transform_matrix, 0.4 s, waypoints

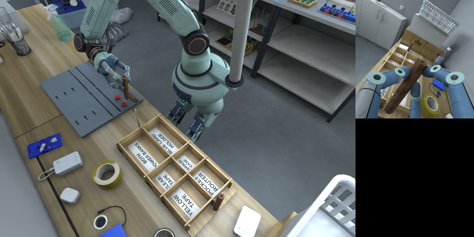R 360 34 288, -3 98 -19, 100 2 -1, 24, tips 0 -18 148, 17 12 147, -18 12 147. Base. Camera 604 620 810, -41 -47 -78, -75 66 0
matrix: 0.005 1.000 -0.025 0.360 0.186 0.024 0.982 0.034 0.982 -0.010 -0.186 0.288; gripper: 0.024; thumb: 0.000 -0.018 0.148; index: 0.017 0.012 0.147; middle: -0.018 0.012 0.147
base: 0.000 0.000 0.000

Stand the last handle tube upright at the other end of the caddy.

matrix: 0.011 1.000 -0.021 0.362 0.021 0.021 1.000 0.066 1.000 -0.011 -0.021 0.283; gripper: 0.009; thumb: 0.000 0.001 0.138; index: 0.012 -0.002 0.142; middle: -0.013 -0.001 0.142
